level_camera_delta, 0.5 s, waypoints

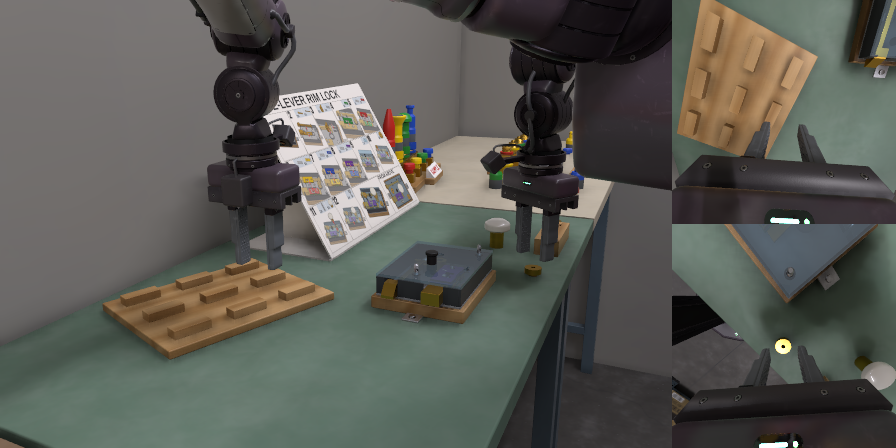R 299 315 923, 0 100 0, -47 0 88, 39. L -106 265 770, 1 100 0, 88 -1 -48, 39. Base. Camera 1208, -1 28 96, 100 2 0

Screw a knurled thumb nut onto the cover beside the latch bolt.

R499527498500498501500 L500500500 B500500500
